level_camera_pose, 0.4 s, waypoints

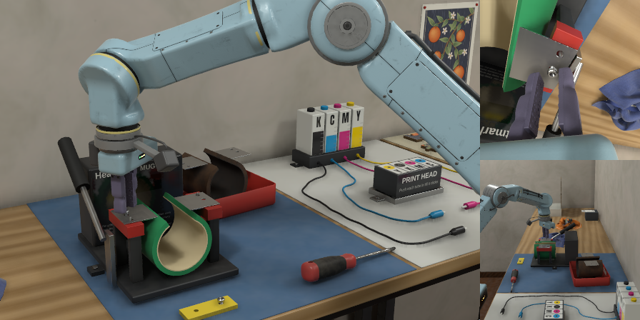R -174 363 908, 0 100 0, -38 0 -92, 18. Camera 497, 0 31 95, 100 0 0
R456591477500600500462500408018

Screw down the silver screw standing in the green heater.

R458591477500600501547501412018
